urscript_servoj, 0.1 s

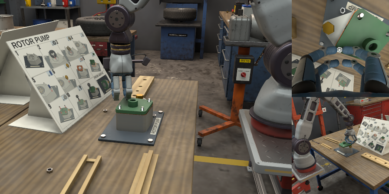R joints 0 24 117 0 38 -112, 786 -4 75, 1 0 -100, -36 93 -1, 10, tips 19 -14 130, 18 12 130, -18 11 129, -18 -11 129. Torso joints 344. Base. Camera 554 849 405, 16 -92 -34, -98 -18 1
servoj([0.0079, 0.4265, 2.0370, -0.0034, 0.6634, -1.9471])
rq_move(234)
set_thumb([0.019, -0.014, 0.130])
set_index([0.018, 0.012, 0.130])
set_middle([-0.018, 0.011, 0.129])
set_ring([-0.018, -0.011, 0.129])
set_torso([0.344])
set_base([0.000, 0.000, 0.0000])

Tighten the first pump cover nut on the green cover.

servoj([0.0294, 0.4289, 2.0324, -0.0006, 0.6679, -1.4473])
rq_move(255)
set_thumb([0.019, 0.003, 0.119])
set_index([0.018, -0.011, 0.113])
set_middle([-0.018, -0.011, 0.113])
set_ring([-0.018, 0.011, 0.113])
set_base([0.000, 0.000, -0.0001])
